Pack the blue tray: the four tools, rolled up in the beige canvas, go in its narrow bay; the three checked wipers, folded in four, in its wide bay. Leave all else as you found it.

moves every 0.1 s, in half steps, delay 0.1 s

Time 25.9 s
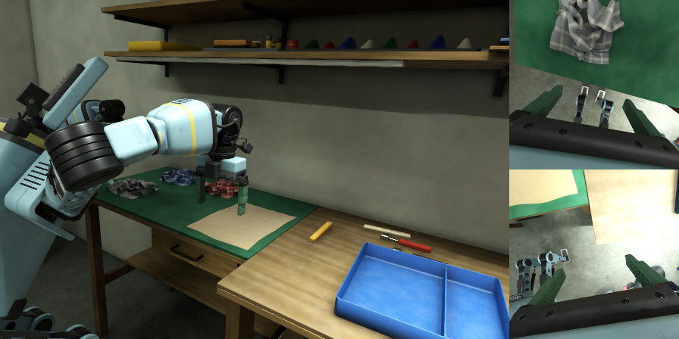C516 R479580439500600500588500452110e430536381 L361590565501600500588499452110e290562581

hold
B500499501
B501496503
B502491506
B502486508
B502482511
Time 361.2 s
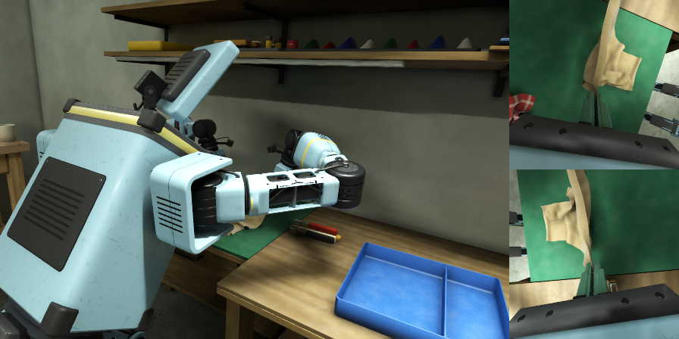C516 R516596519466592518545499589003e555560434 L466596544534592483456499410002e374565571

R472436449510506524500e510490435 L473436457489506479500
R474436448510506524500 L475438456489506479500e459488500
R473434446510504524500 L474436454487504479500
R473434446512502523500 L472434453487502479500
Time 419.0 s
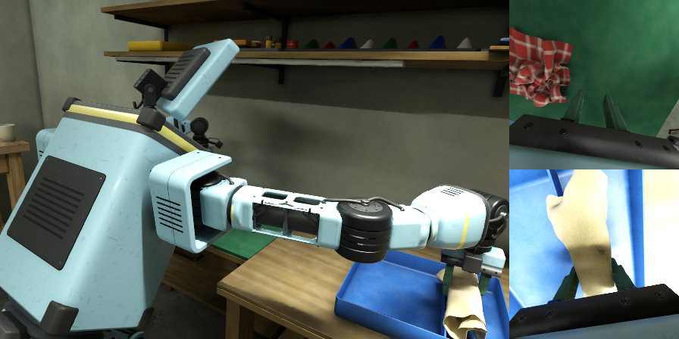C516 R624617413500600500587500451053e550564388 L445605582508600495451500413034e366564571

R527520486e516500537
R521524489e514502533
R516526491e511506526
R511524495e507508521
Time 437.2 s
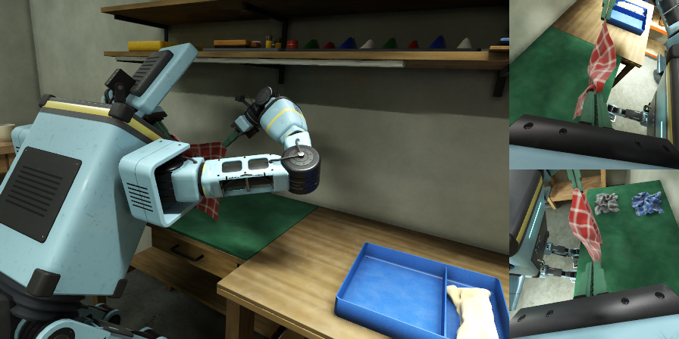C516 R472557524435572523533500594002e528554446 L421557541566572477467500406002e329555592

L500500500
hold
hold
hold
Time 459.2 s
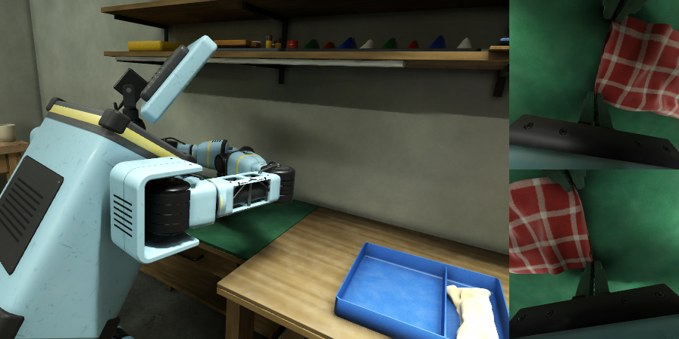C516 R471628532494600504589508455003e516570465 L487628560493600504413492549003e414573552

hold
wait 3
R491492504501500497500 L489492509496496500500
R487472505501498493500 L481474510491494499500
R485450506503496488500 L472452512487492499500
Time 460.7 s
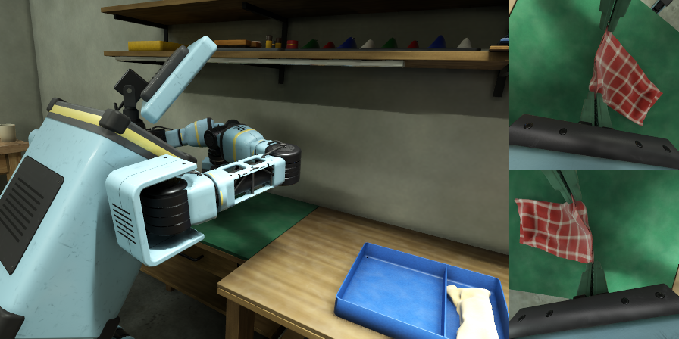C516 R469600530502597525599502485002e521553458 L473600560498597474401502514002e399563562

R509442481517468499500 L475442482484468503500e467478514
R510444483517468499500 L478442479484468503500e466484512
R514446481516468497500 L481444475481468501500
R515448479516468502500 L485446474482468499500
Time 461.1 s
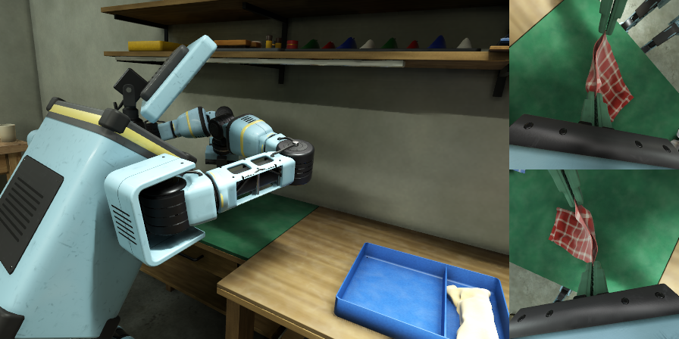C516 R471587526495593538599501510002e527550448 L468587555505593463401501489002e392559565

R517448480516468506500 L488448471482468494500
R519450479514468507500 L490452465483468492500
R521452478514468507500 L493454462483468492500
R523454477517468508500 L494452461482468493500e461494510
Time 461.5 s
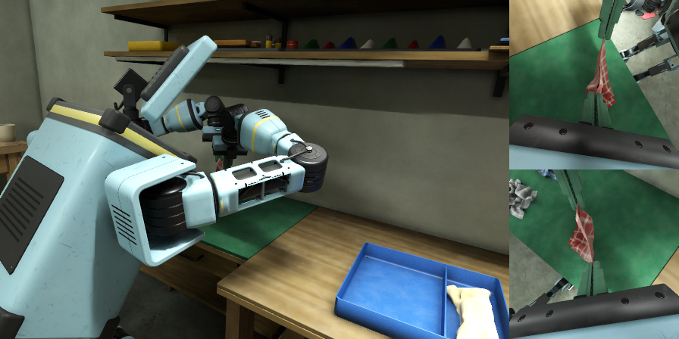C516 R475575521481587546594502534001e533552437 L465575548519587454406502465002e383559568

R523454477517468508500 L496452460482468494500e466494508
R525454476514468507500 L496454460484468494500e468506507
R523456477514468507500 L497456462483468492500e470502506
R524458479515468509500 L498458464483468492500
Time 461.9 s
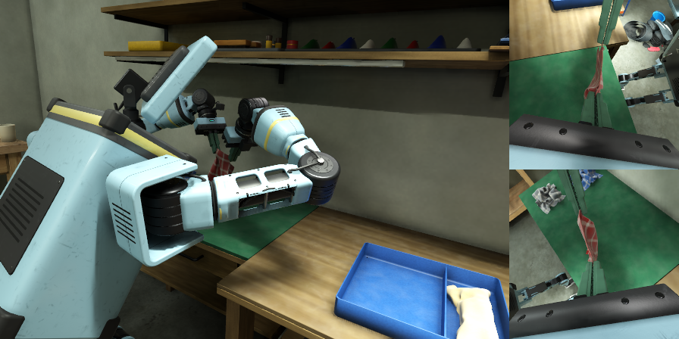C516 R481565515465580549583502556001e536556428 L464565539536579451418501443002e376558570

R525460483513466510500 L499458461485468491500
R528460484510466509500 L503458460489468489500
R528460484508468509500 L505458461492468491500
R525464487507470510500 L507464465492470491500
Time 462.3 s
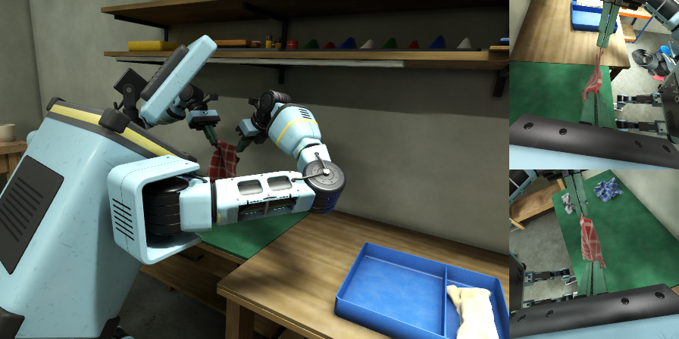C516 R487555511447572545565501576001e537559426 L464555531553571454435500424002e371556570

R524472490506472508500 L508470468494472492500
R521478493505476507500 L507476475495476493500
R517480493504482505500 L504480479495482493500
R511484495503486503500 L502486484496486495500
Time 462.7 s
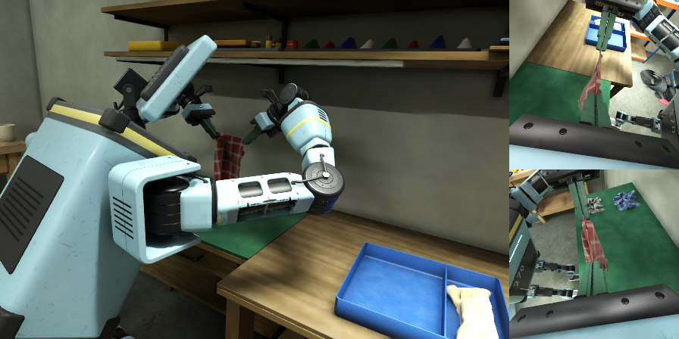C516 R491549509435566536549501587001e537560429 L466549524565566463451500413002e369552570

R509490496502490504500 L502490488498490496500
R506496498 L502494495
hold
hold
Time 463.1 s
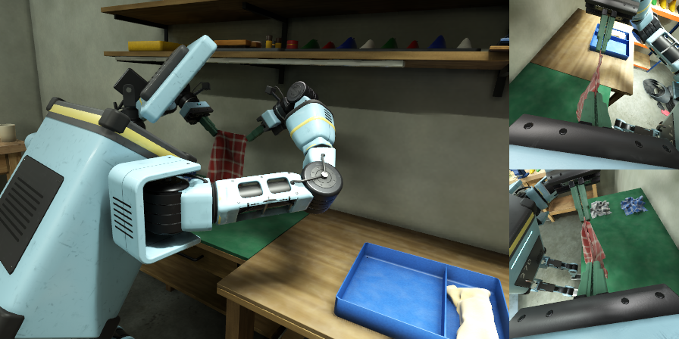C516 R493547508431564533544501590001e536560430 L467547522569564466456500410002e369551570

hold
hold
hold
hold
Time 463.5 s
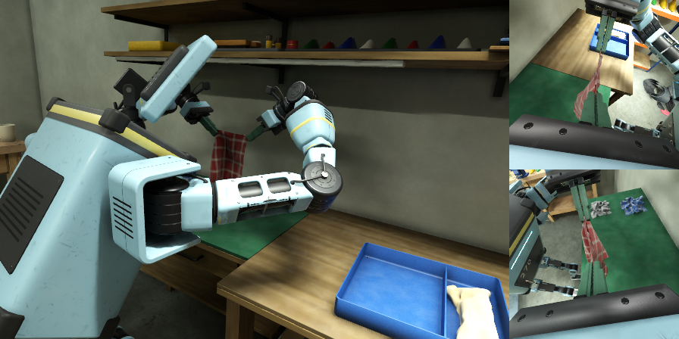C516 R493547509431565533544501590001e536560430 L467547522569564466456500410002e369551570

hold
hold
hold
hold
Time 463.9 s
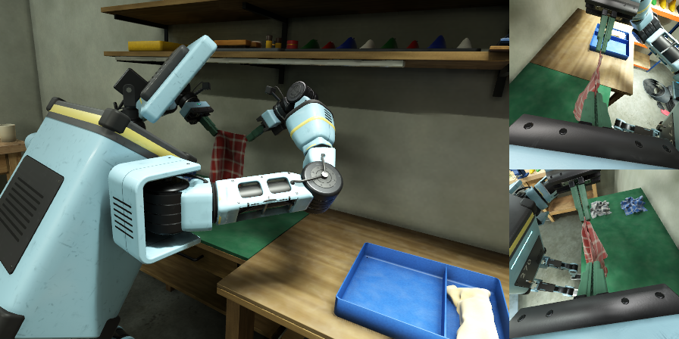C516 R493547509431565533544500590001e536560430 L467547522569564466456500410002e369551570

hold
hold
hold
hold
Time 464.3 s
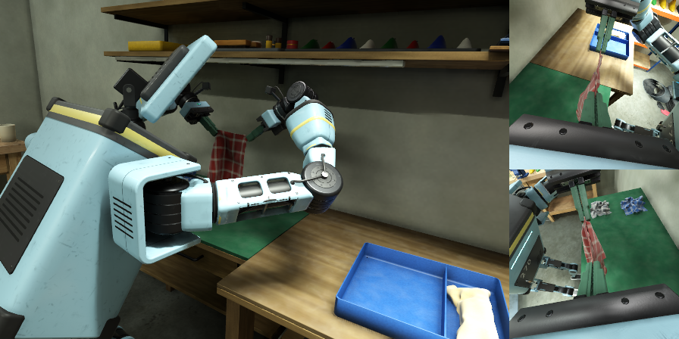C516 R493547509431565533544500590001e536560430 L467547522569564466456500410002e369551570

hold
hold
hold
hold
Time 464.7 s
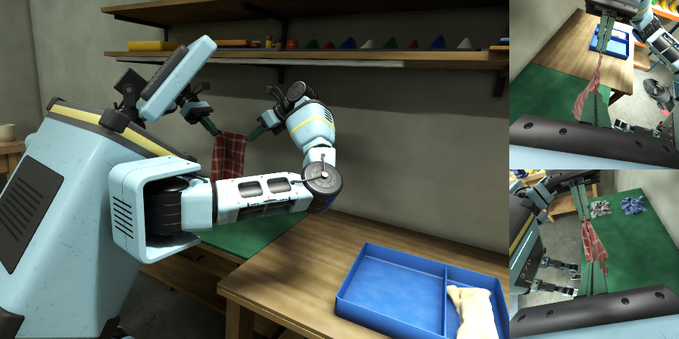C516 R493547509431565533544501590001e536560430 L467547522569564466456500410002e369551570

hold
hold
hold
hold
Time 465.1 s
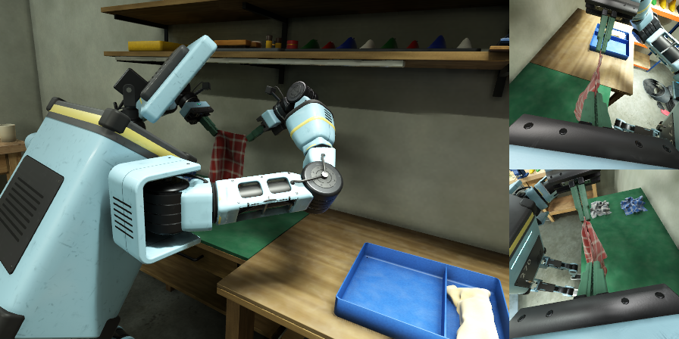C516 R493547509431565533544501590001e536560430 L467547522569564466456500410002e369551570

hold
hold
hold
hold
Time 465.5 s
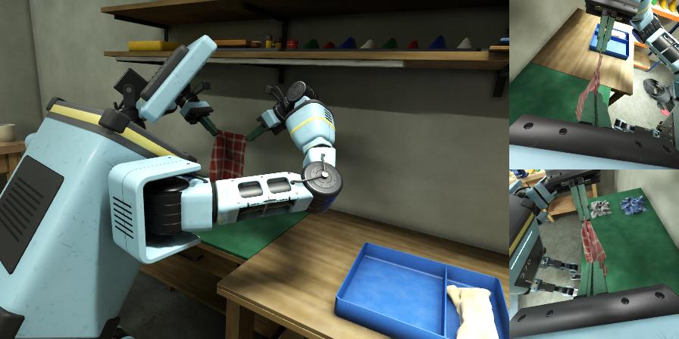C516 R493547509431565533544501590001e536560430 L467547522569564466456500410002e369551570

hold
hold
hold
hold
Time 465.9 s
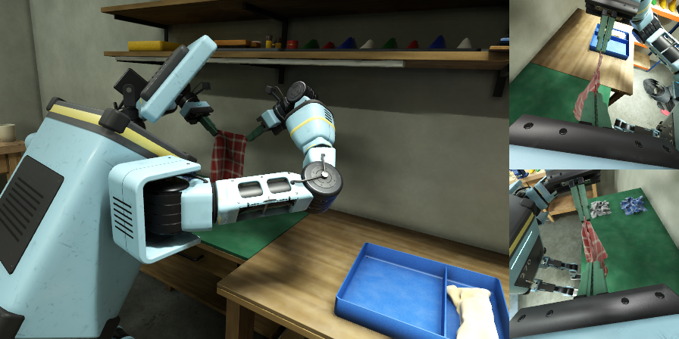C516 R493547509431565533544501590001e536560430 L467547522569564466456500410002e369551570

hold
R509502516e497494508 L507504517
R516506532499502498500e494490516 L515508535501500502500
R521510545 L523512549501502502500e509510501
R527512554501504497500 L528512556501504502500e511506500
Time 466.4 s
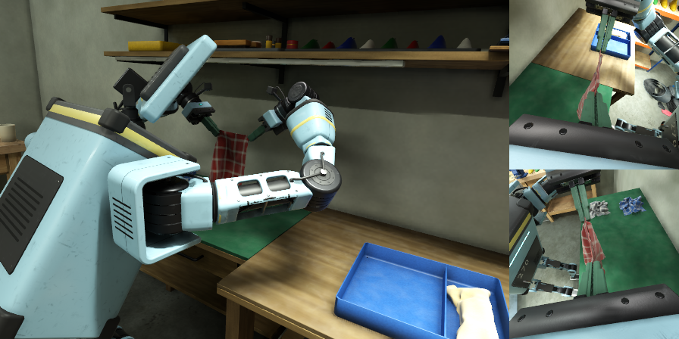C516 R495548513432565534545500589001e535559434 L469549527568565466456500410002e370553570

R529514557501504497500 L529512559501504502500
R528514556499504498500 L528514560501504502500
R528518556499504498500 L529518559
R529522557501504497500 L529522557503502501500
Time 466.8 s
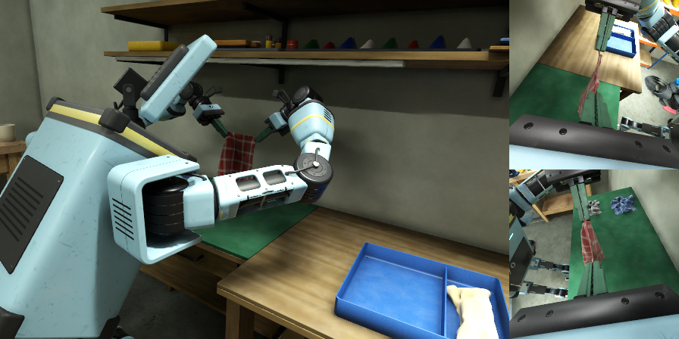C516 R501551526433566535547500588001e531557443 L475551540566566463452499412002e374555570

R530526555498504496500 L530526555503500503500
R529530553498502494500 L530530555502500506500
R528534551498500494500 L529532553502500506500
R526538546498500494500 L524538546504498505500e518504497
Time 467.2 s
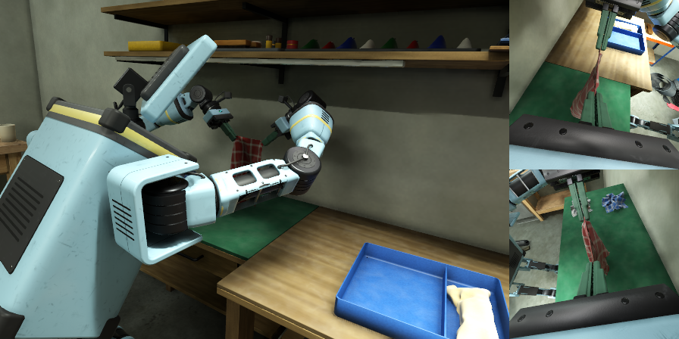C516 R508557538436568535548500588001e524555454 L482558552564568464451499413002e380558569

R510548519496500491500 L510548519505498507500e500508500
R496556491495502489500e520528476 L493556490506500508500
R488556471496502491500e535536459 L483556470506500508500
R482554462496500491500e533538456 L478554464504500509500
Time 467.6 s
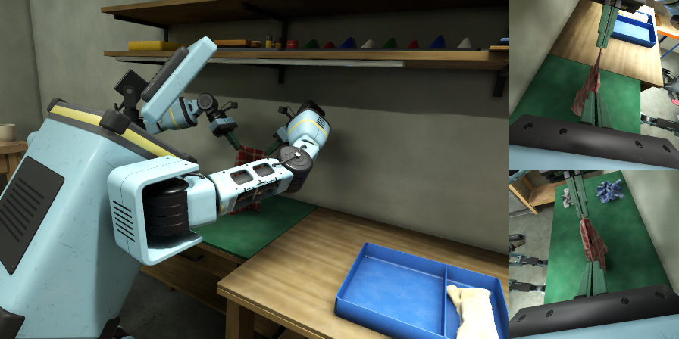C516 R509568541440573534549499587001e526560452 L483569555560573467452500412002e379560569

R479558461494500492500e530534457 L478556464504500509500
R479554461494500492500 L478554464504500509500
R479554461494498492500 L477554462505500511500
R479554461494498492500 L477552462507500510500
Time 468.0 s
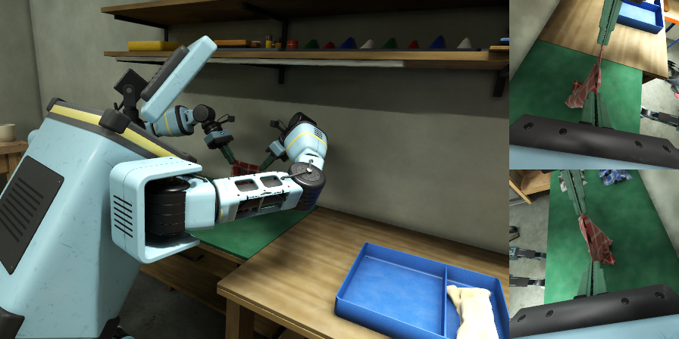C516 R504581532446578531549499587001e532567442 L478581546555578470452500412002e375564570

R479554461494500492500 L477556462506500508500
R479552461496500491500 L477554462504500509500
R479554461495500489500 L477552462507500510500
R479552461497500488500e512514462 L477552462510500509500
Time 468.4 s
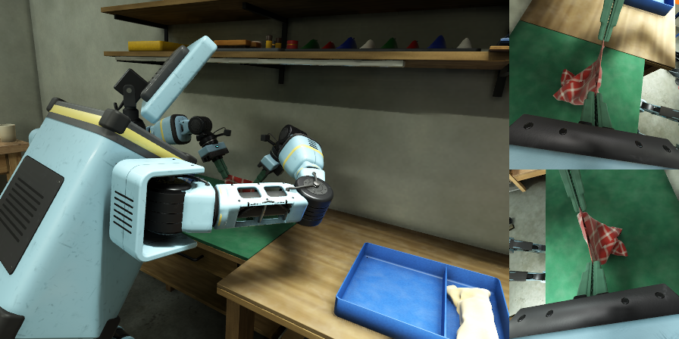C516 R500593523452583528549499587001e535573434 L473593538549583473452500412002e374567570

R478550459499500487500e511508465 L477552460510500509500
R478550459499500487500 L477550460510500509500
R478552459499500487500 L477550460512500508500
R478552459498500486500 L477550460512500508500
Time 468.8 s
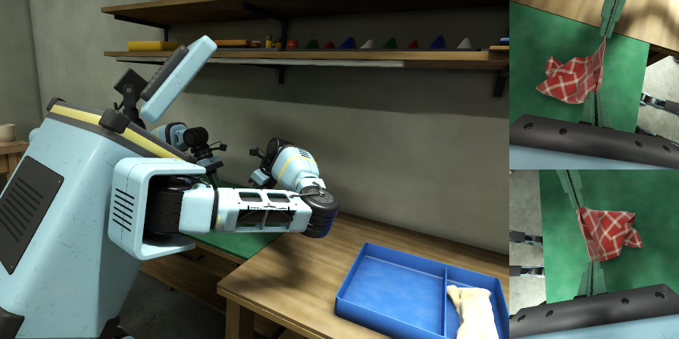C516 R495605514460588527549495587001e537576426 L468605529544588481452504412002e375569570

R480550458498500486500 L477550460510498509500e514504498
R479550461499500487500 L477552462510498509500e518504497
R480548463501500487500 L478550464511500506500
R483546464501500487500 L479548465513500505500
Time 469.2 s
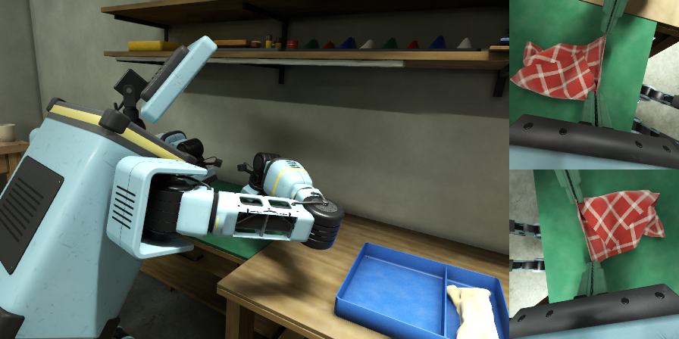C516 R490616506470592527548490587001e538579420 L463616520539592489453509412002e379571569

R483542470502500488500 L483542470513498505500
R488536477503500488500 L486534478510498504500
R492528482502500490500 L489526485508500503500
R493520488501500493500 L493520488507500501500
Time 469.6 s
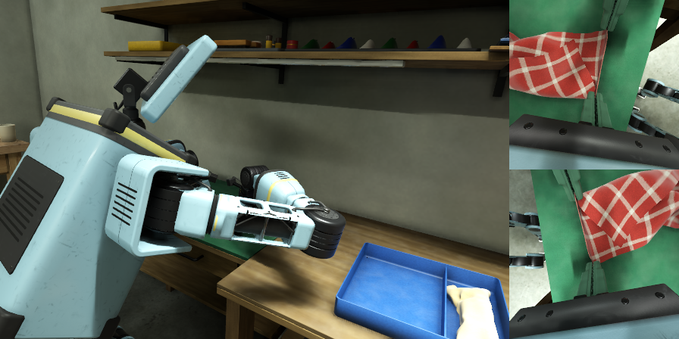C516 R487625499479593529548484586001e538582417 L460625514536593497453515413002e384573568

L497510493
R499502498
L500500500501500502500
hold
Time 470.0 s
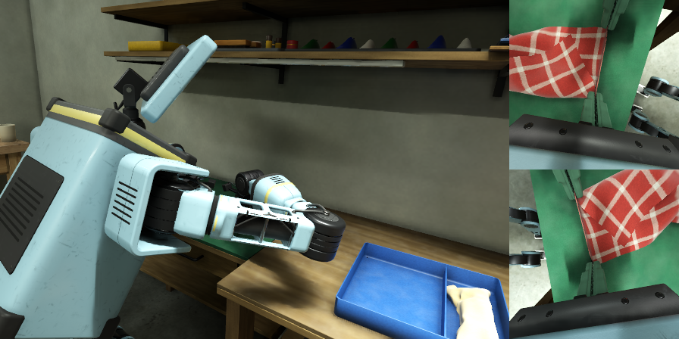C516 R486627498481594529547482586001e538583417 L459627513535594499453517414002e385574567

R500500500
R499500498499500498514
R496502491492502497513
R493502483486504493514
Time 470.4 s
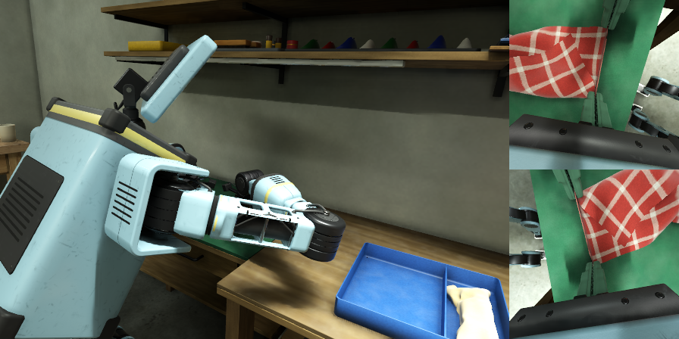C516 R486627498482594528547483586010e538583418 L459627513535594500453517414002e385574567

R490498481483504492500
R489492479486502493500
R491488484489500494500
R493486488
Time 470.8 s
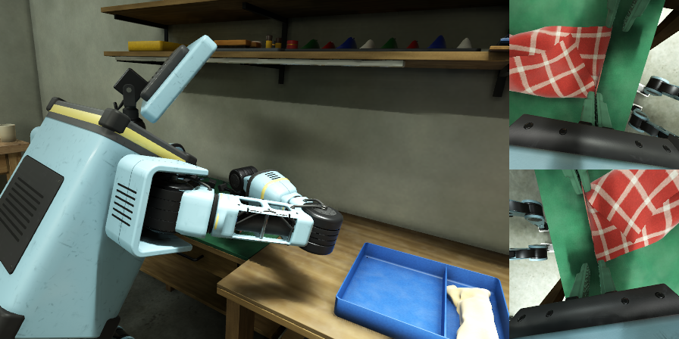C516 R484626493488598518548490587017e537580423 L459627513535594500453517414002e385574567

R498490494497500499500
hold
hold
hold
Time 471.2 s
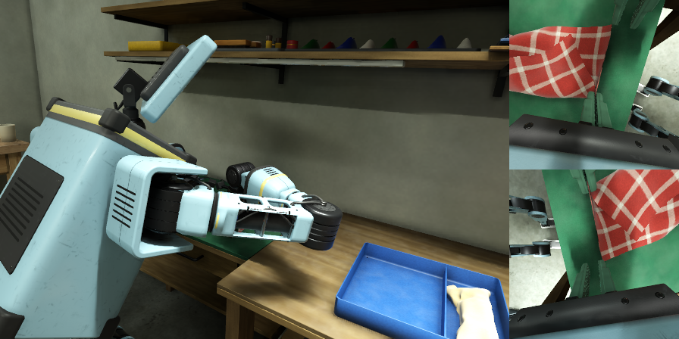C516 R484624492489598516548491587017e537580423 L459627513535594500453517414002e385574567

hold
R498500501
hold
R498502501
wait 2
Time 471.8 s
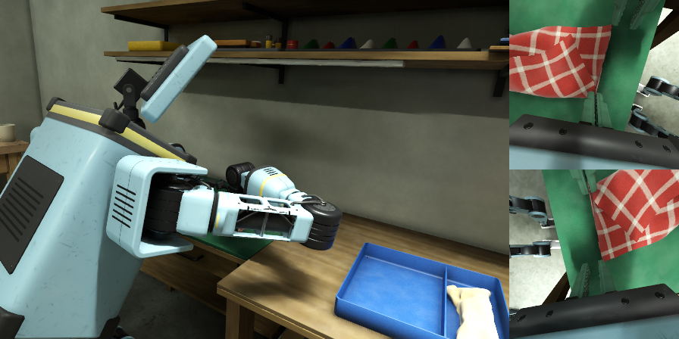C516 R483624493489598516548491587017e537580423 L459627513535594500453517414002e385574567

hold
R506488508495492498503
R511478515492482497506e496476528
R514474522490476496500
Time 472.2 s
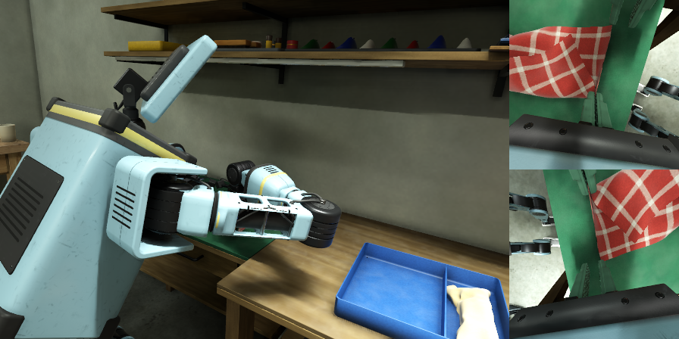C516 R485622494489599512542493590023e537577426 L459627513535594500453517414002e385574567

R515472526488472497500
R512476534491468495500
R510486539495468493503
R506496545499470492500
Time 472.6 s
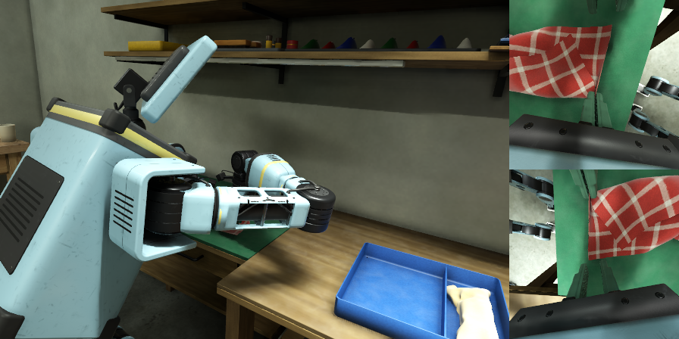C516 R487617501491600503520499598026e534573436 L459627513535594500453517414002e385574567

R504502550502468490500
R504506555507468491500
R503508553507470491500
R502510545505476491500
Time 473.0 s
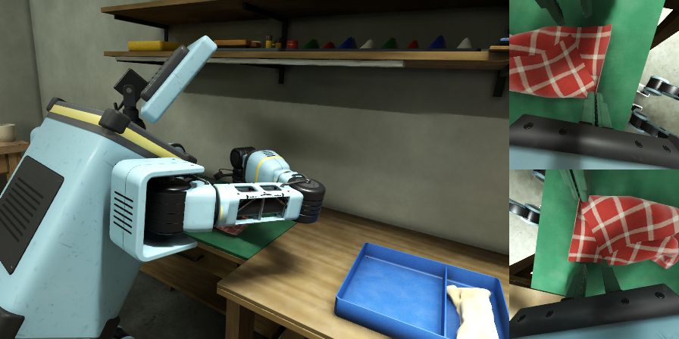C516 R488618513497600505496495600026e530573445 L459627513535594500453517414002e385574567

R501514532504482494503
R501518517501490497500
R500520506
R501514502
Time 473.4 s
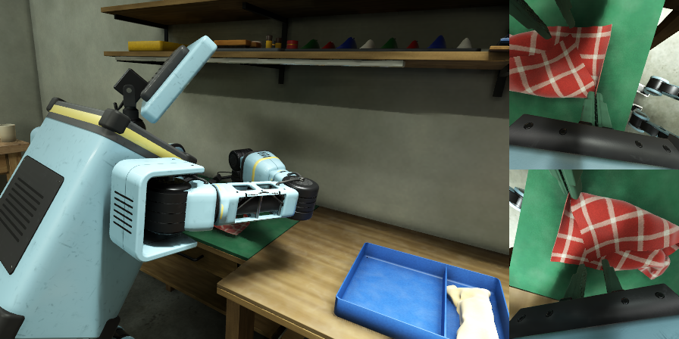C516 R488622518499600506487494599029e528574448 L459627513535594500453517414002e385574567

R500506500502500499500
hold
hold
R498510501
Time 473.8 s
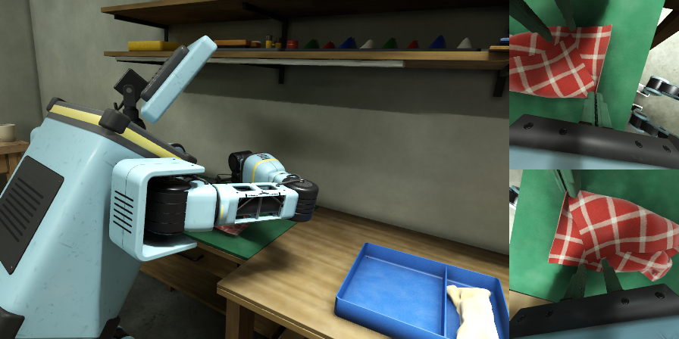C516 R488623518500600506487494599029e528574448 L459627513535594500453517414002e385574567

R497520499498500501500e497504503
R497522499e497504503
R498518501500498500500
hold
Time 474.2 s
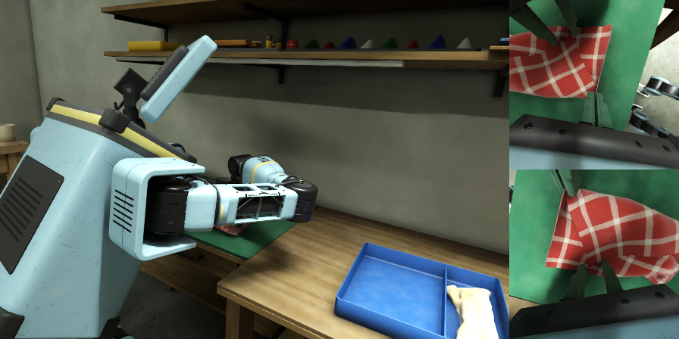C516 R487627518499600506486494599029e528576448 L459627513535594500453517414002e385574567

R500502500
R500500500
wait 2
R500502500
R500504500
R500504500
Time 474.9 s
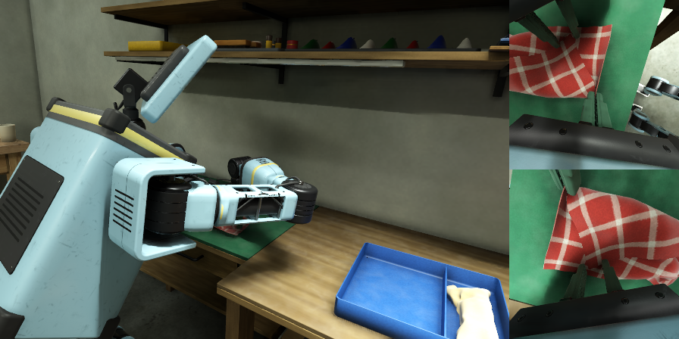C516 R487628518499600506486494599029e528576448 L459627513535594500453517414002e385574567

R500504500
R500506500
R500506500
R500506500500500500497
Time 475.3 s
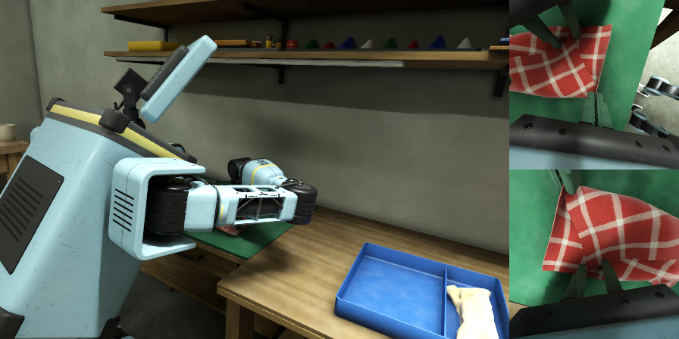C516 R487629518499600506486494599029e528577448 L459627513535594500453517414002e385574567

R500506500500500500496
hold
R499506503501500502503
hold
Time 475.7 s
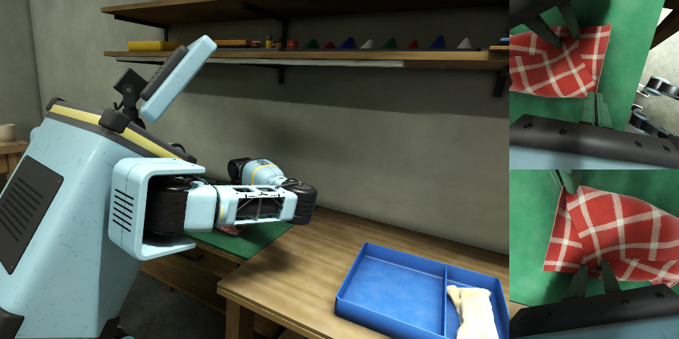C516 R487629518499600506486494599028e528577448 L459627513535594500453517414002e385574567

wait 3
R500506500500500500500
R500504500497500499500
R500504500496500500500
hold
